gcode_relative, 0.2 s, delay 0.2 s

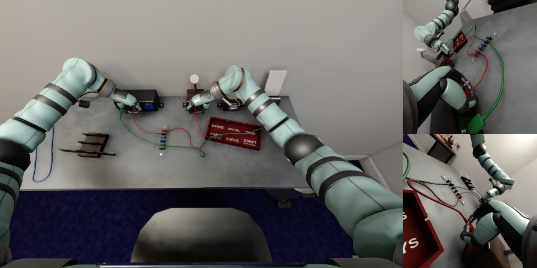R 532 27 31, 1 29 -96, -16 94 29, 1, tips 16 28 89, 15 46 92, 6 38 53. L 533 262 28, 0 -1 -100, 4 100 -1, 0, tips 17 -32 90, 16 -44 90, 5 -38 53. Base. Head 0 50. Camera 153 1 514, 51 0 -86, 0 -100 0

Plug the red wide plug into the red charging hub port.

T1 G91 G1 X-0.3 Y-0.2 Z0.2 A0.0 B0.0 C0.0 S0.0
T2 G91 G1 X1.2 Y0.1 Z0.2
T2 M100 (thumb) 1.3 -3.2 -3.1
T2 M100 (index) 1.1 3.2 -3.1
M100 (base) -0.3 0.0 0.0
